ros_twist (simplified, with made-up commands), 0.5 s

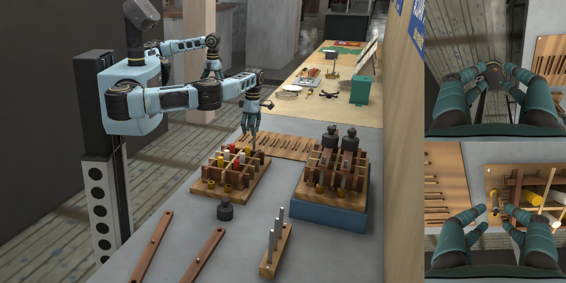R 475 119 136, -1 -2 -100, -28 -96 2, 29, tips 19 -22 131, 19 22 131, -19 21 131, -19 -21 131. L 272 498 217, 0 0 -100, 94 -35 0, 28, tips 18 22 131, 19 -22 131, -19 -22 131, -19 21 131. Base. Camera 488 -1312 693, -11 91 -39, 99 12 0

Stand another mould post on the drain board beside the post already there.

right_twist: {linear: {x: 0.020, y: -0.118, z: 0.098}, angular: {x: 0.00, y: 0.00, z: 0.00}}
right_gripper: {position: 0.028}
right_thumb: {thumb_x: 0.000, thumb_y: 0.000, thumb_z: 0.000}
right_index: {index_x: 0.000, index_y: 0.000, index_z: 0.000}
right_middle: {middle_x: 0.000, middle_y: 0.000, middle_z: 0.000}
right_ring: {ring_x: 0.000, ring_y: 0.000, ring_z: 0.000}
left_twist: {linear: {x: 0.000, y: 0.000, z: 0.000}, angular: {x: 0.00, y: 0.00, z: 0.00}}
left_gripper: {position: 0.028}
left_thumb: {thumb_x: 0.000, thumb_y: 0.000, thumb_z: 0.000}
left_index: {index_x: 0.000, index_y: 0.000, index_z: 0.000}
left_middle: {middle_x: 0.000, middle_y: 0.000, middle_z: 0.000}
left_ring: {ring_x: 0.000, ring_y: 0.000, ring_z: 0.000}
cmd_vel: {linear: {x: 0.000, y: 0.000}, angular: {z: 0.000}}
